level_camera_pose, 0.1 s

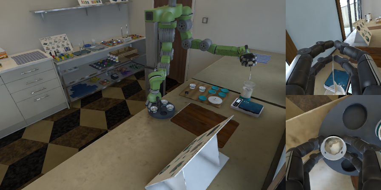R 44 720 941, -5 100 8, 89 1 46, 33, tips 19 -24 146, 18 25 146, -18 25 145, -18 -24 145. L 728 465 1096, -26 -3 -96, -93 26 25, 0, tips 18 7 146, 18 -6 145, -18 -7 146, -18 7 146. Base. Camera 759, -2 54 84, 100 5 0
R511680485495600508589501546033t500500500i500500500m500500500r500500500 L682616524474497404407526525000t500500500i500500500m500500500r500500500 B500500500

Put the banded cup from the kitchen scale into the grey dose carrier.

R511681485495599509589500546037t500499500i500501500m500503501r500497501 Lt500499499i500503499m500504498r500496498
